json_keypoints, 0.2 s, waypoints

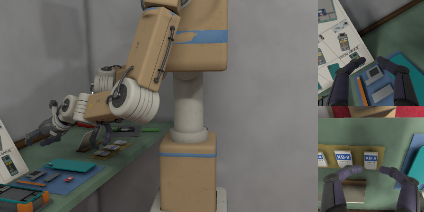R 333 -58 35, 12 -4 -99, 24 97 -1, 35, tips 0 -26 131, 0 25 131. L 479 134 109, 75 -35 -56, -57 -78 -26, 26, tips 0 22 146, 0 -21 146. Base. Camera -101 1196 456, 16 -97 -20, -99 -16 -3
{"right": {"points": [318.3, -53.2, 154.0, 326.3, -84.6, 35.3, 339.6, -31.3, 34.8], "thumb": [0.0, -26.1, 130.5], "index": [0.0, 25.5, 130.6]}, "left": {"points": [389.6, 176.8, 176.7, 466.1, 116.5, 103.0, 492.1, 152.2, 114.9], "thumb": [0.0, 21.7, 145.9], "index": [0.0, -20.6, 146.4]}, "base": [0.0, 0.0, 0.000]}

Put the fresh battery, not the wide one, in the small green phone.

{"right": {"points": [318.2, -54.7, 152.7, 326.1, -85.4, 33.7, 339.4, -31.6, 33.6], "index": [0.0, 25.6, 130.6]}, "left": {"points": [389.7, 176.8, 176.4, 466.1, 116.3, 102.6, 492.3, 152.4, 114.7], "index": [0.0, -20.5, 146.4]}, "base": [0.0, 0.1, 0.000]}
